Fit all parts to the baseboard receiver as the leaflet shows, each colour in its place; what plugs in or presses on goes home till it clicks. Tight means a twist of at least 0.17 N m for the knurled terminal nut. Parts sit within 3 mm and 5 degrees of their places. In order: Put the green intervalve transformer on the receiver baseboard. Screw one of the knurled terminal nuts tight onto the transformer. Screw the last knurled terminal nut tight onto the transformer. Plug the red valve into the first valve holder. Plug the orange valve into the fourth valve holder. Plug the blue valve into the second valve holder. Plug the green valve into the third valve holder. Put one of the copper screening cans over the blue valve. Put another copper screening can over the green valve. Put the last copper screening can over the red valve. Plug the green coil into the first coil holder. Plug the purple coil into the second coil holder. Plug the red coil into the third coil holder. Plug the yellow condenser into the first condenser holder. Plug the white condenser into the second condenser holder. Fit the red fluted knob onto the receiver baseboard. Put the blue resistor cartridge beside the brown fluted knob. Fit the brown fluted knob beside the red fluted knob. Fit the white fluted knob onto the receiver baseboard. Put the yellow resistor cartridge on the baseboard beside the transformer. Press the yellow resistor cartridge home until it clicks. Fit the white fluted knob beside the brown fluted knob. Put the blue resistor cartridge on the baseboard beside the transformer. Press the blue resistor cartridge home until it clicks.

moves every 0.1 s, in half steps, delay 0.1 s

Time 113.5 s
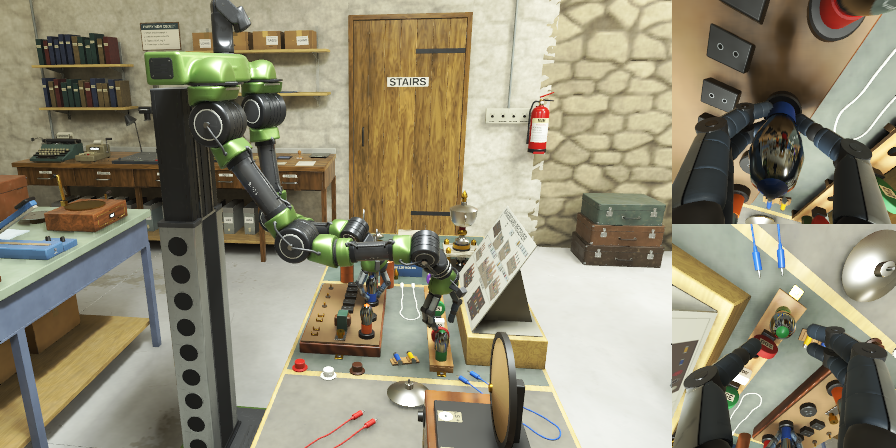C516 R571663570500600500416500446050t500466645i512533646m488533647e472609581 L528680650496600498597504522021t500518643i512480645m488479646e444624698

L496528501
hold
L496518501
L496502501
L496494501
hold
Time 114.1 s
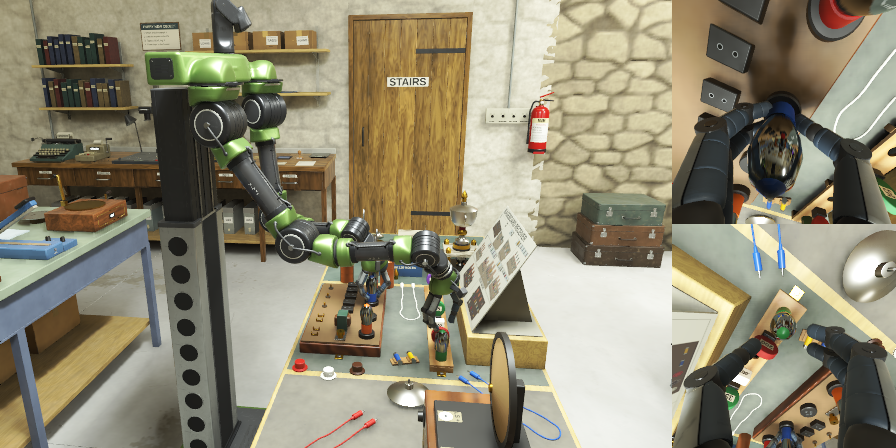C516 R571664570500600500416500446050t500466645i512533646m488533647e473609581 L528680650495600498597505522021t500518642i512479645m488479646e444624698

hold
hold
hold
L497496500
R499504501 L497498500t500480491i500517494m500519494
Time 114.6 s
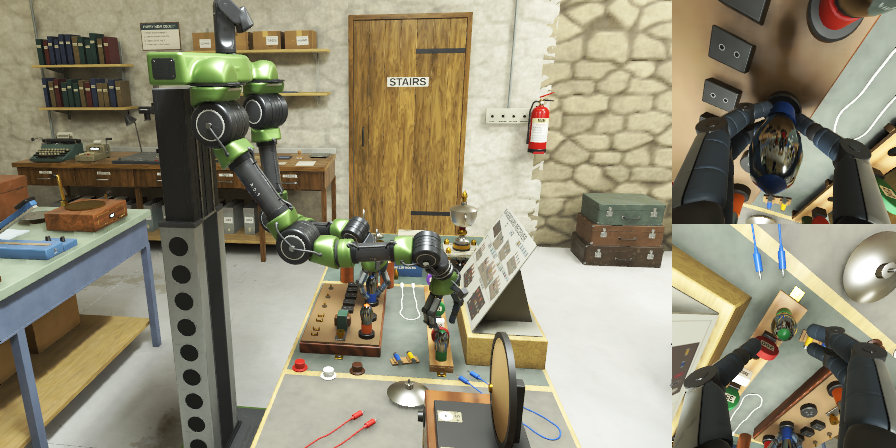C516 R571664570500600500416500446050t500466645i512533646m488533647e472609581 L528679650495600498597505522022t500518643i512480646m488479646e443624698

R499536501 Lt500493497i500506498m500506498
R497570503 Lt500501500i500499500m500499500
R496594504 Lt500502500i500498500m500498500
R497598503t500504500i500496500m500496500 L497494500t500502500i500497500m500497500
R499590501t500505500i500495500m500495500 L499480501t500503500i500496500m500496500
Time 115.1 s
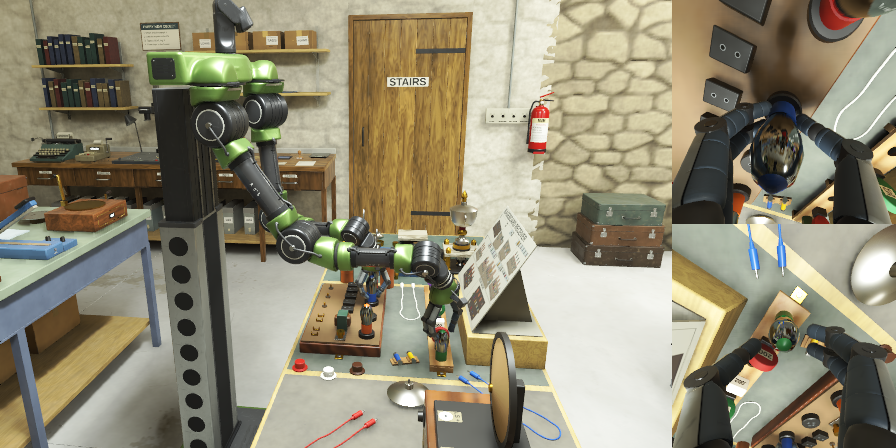C516 R571671570500600500416500446050t500466645i512533646m488533647e473609581 L528679650495600498597505522025t500520643i512478646m488478647e443624698

R497574500t500509500i500491500m500491500 L499462501t500510501i500492500m500492500
R497550500t500512500i500488500m500488500 L499438501t500512501
Rt500512500i500488500m500488500 L499418501t500508501i500494500
R499508501t500504499i500498499m500497499 L499400501t500504501
Rt500513495i500490497m500490497 L500392506t500504501i500495500m500496500
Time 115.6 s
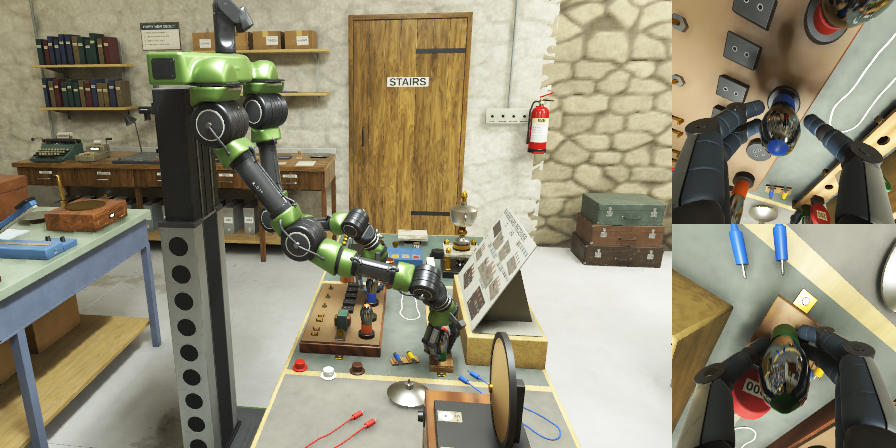C516 R571687570500600500416500446027t500478646i512522647m488521647e476607580 L528671650495600498597505522045t500532645i512470646m488469647e444624698

Rt500524489i500482493m500482493 L506400528500494500500t500512501i500487500m500488500
R499498501t500529485i500476491m500477491 L514414556500488500500t500512500m500488500
R499488501 L526436599501478499500
R497476503i500476491m500477491 L536454631503470497500
R497462503t500526487i500476490m500476490 L542474654503462497500m500498500
